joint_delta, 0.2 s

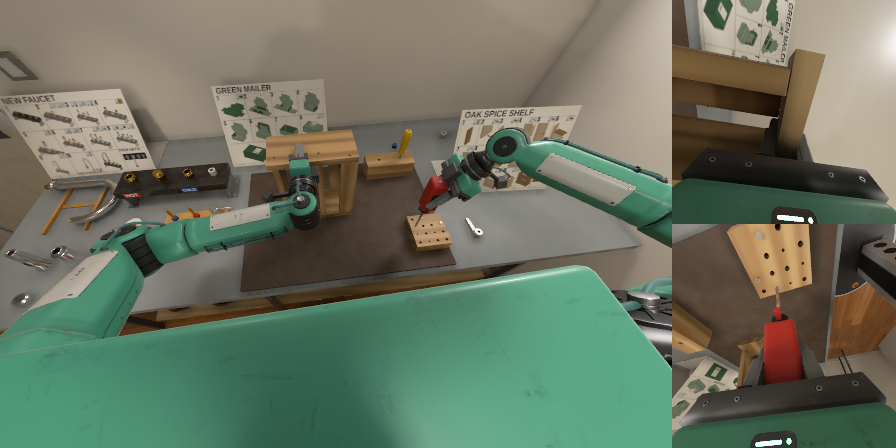R joints 36 76 -46 116 100 -67 -53, 474 -330 206, 6 51 -86, -99 12 0, 42. L joints 54 23 -85 110 -34 -84 -3, 638 15 277, 100 -1 0, 0 0 100, 18. Torso joints 790. Base. Head -9 58. Camera 123 -11 706, 52 -8 -85, -15 -99 0

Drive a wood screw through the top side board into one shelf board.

R506504505505506491506490 L500499499499494501504482 B500500500
